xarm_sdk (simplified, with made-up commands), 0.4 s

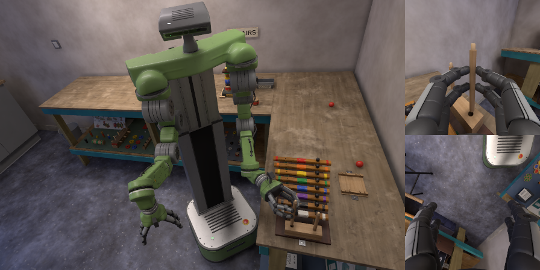R 387 -361 102, 0 0 -100, 0 100 0, 126, tips 18 -74 147, 18 74 147, -18 74 147, -18 -74 147. L 574 105 149, 99 11 0, 11 -99 1, 7, tips 19 11 146, 18 -11 147, -18 -11 147, -18 12 146. Base. Camera 963 -277 955, -75 21 -62, 38 91 -15
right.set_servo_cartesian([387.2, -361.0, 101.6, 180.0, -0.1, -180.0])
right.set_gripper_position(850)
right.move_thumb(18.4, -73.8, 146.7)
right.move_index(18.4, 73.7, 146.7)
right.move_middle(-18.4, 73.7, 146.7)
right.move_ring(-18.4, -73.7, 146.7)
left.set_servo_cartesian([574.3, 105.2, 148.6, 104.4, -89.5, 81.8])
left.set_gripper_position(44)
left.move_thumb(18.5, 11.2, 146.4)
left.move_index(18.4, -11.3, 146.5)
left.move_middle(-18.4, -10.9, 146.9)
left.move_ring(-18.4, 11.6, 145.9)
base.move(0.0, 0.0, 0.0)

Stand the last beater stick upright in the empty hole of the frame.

right.set_servo_cartesian([387.3, -361.1, 101.5, 180.0, -0.2, -180.0])
left.set_servo_cartesian([574.2, 106.9, 142.1, -67.6, -89.8, 253.9])
left.set_gripper_position(0)
left.move_thumb(18.5, 0.0, 141.7)
left.move_index(18.4, 4.6, 139.9)
left.move_middle(-18.4, 5.7, 139.3)
left.move_ring(-18.4, -3.2, 139.1)
base.move(0.0, 0.1, 0.0)
